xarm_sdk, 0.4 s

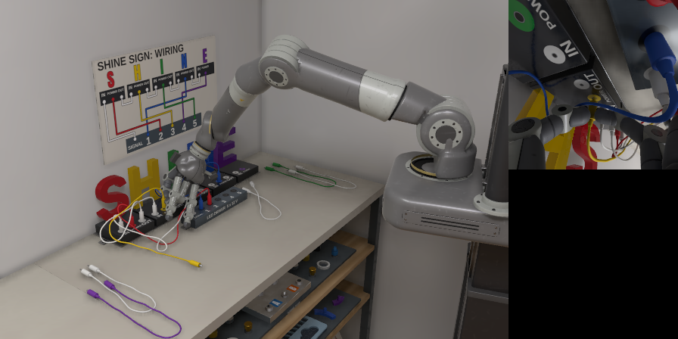R 823 -70 56, 49 34 -81, -68 73 -10, 5, tips 0 -16 159, 30 122 159, 0 12 160, -30 119 162. Base. Camera 57 1248 804, 31 -86 -40, -94 -34 -1
arm.set_servo_cartesian([822.6, -70.1, 56.3, -172.7, 35.5, -132.9])
arm.set_gripper_position(27)
arm.move_thumb(0.0, -16.3, 158.5)
arm.move_index(30.3, 122.2, 159.2)
arm.move_middle(0.0, 11.7, 160.0)
arm.move_ring(-30.3, 119.3, 161.7)
base.move(0.0, 0.0, 0.0)

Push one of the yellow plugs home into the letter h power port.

arm.set_servo_cartesian([822.7, -70.0, 45.7, -172.7, 35.4, -132.9])
arm.set_gripper_position(0)
arm.move_thumb(0.0, 7.4, 140.6)
arm.move_index(30.3, 126.1, 155.3)
arm.move_middle(0.0, -22.7, 131.1)
arm.move_ring(-30.3, 125.1, 156.2)
